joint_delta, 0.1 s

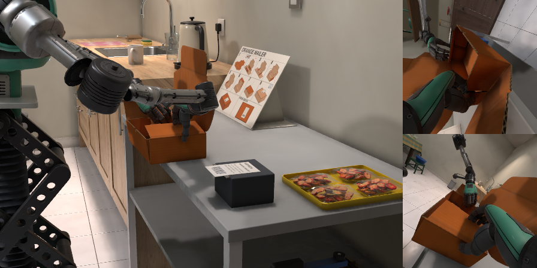R joints 47 43 -60 81 122 -59 -83, 467 -76 863, -2 43 -90, -1 90 43, 62, tips 15 8 125, 21 84 125, 4 85 125, -13 85 121, -27 88 109. L joints 47 64 -76 107 77 -18 -67, 473 163 820, 59 -2 -81, -1 100 -4, 0, tips 15 -39 123, 23 -51 125, 5 -52 124, -12 -53 121, -28 -50 109. Torso joints 299. Base. Camera 35 -1487 1249, 32 91 -26, 94 -33 0

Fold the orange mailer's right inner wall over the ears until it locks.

R501498499498499500501499t500500500i500500500m501500500r500500500l500500500 L500499498497505497497500t502475488i496517491m500506497r500502500l501500500 B500500500
